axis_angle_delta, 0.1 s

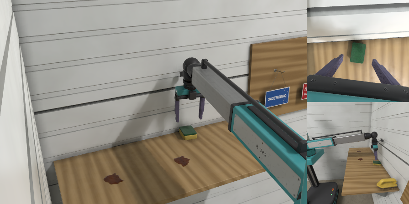R 916 -126 105, 17 -3 -99, -21 -98 0, 104. Camera -279 533 691, 87 -35 -34, -39 -92 -5

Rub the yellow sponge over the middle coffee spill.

position: 0.0 0.0 0.0; rotation: 0.41 -0.71 0.57 0.1
